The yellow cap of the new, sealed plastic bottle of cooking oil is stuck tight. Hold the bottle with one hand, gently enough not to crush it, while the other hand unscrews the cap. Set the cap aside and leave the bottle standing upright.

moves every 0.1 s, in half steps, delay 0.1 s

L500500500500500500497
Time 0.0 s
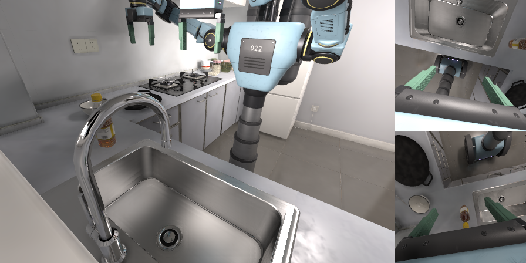C529 R441511464499600500582500443110e459474535 L503510394500600501417500556110e575468378

R497504497498506499500 L499504502500504500500
R492510492494514500500 L497510503500508500493
R487518484487528499500 L496520505500516500500
R479528476483540499500 L492530508500524500491
R473536471477550497500 L492536510500530500500
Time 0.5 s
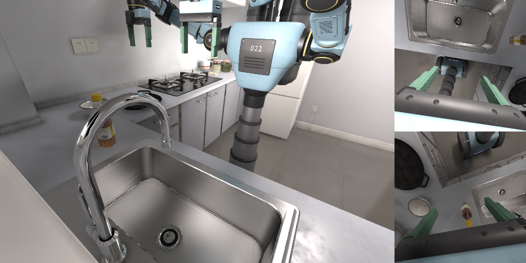C529 R438515461499600491569494428110e458478536 L502514395500600501424500565091e574471377

R470538468472558495500 L491540511500534500491
R470540468471560492500 L491542511500536500500
R470540468470560490500 L491544511500536500490
R470540468469560485500 L492544510500536500500
R469542470468558483500 L491544511500536500493
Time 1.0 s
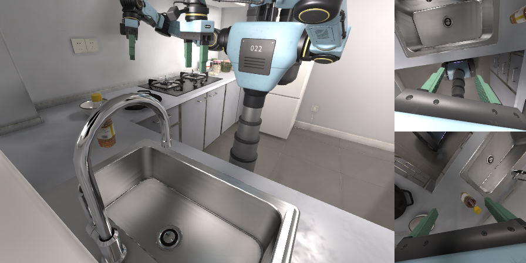C529 R430526452496594465519467408110e455497539 L500526398500600501450500587072e571478376

R471542471469556481500e491650481 L491542511497534501500
R471542471469554476500e505620483 L490538509497530501497
R471542475468554472500 L495528507500524500500
R471540475467552471500 L496520505500516500500
R471542477467550469500 L497514503500510500500
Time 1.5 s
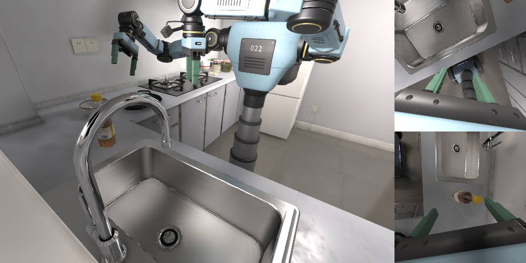C529 R422538444493580441463443427110e456530535 L498535400500600500474500597062e568483376

R470542479467548465500
R472542480468544463500
R472540480467542460500
R472540480466540458500
R473542482465538455500
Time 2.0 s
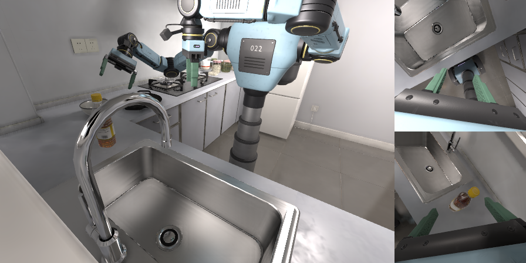C529 R414549439491561421419449470110e465550531 L498536400500600500476500597062e568483376

R473542482465534455500
R474540485465532453500
R475538487467528454500
R477536488468522457500e530544465
R482528490473516465500e523534466
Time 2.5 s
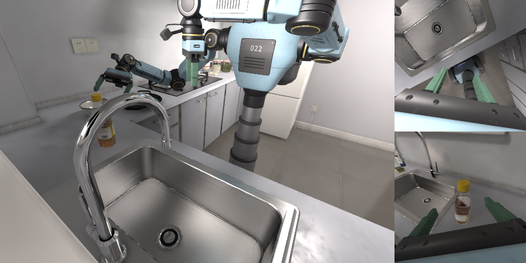C529 R408559435489540409402482505110e472562525 L498536400500600500476500597062e568483376

R487520495482512475500
R492510499491506485500
R498504499
hold
hold
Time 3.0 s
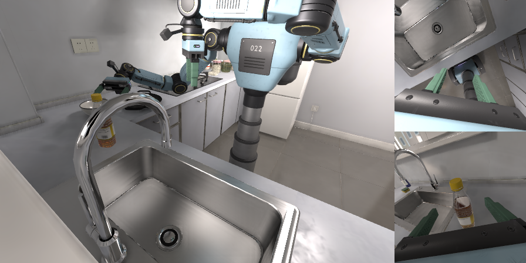C529 R405563434488531406401500513110e476567519 L498536400500600500476500597062e568483376

R501502498
R499510491
R497520481500500500497
R496532468
R496542457500500500497
R495550450
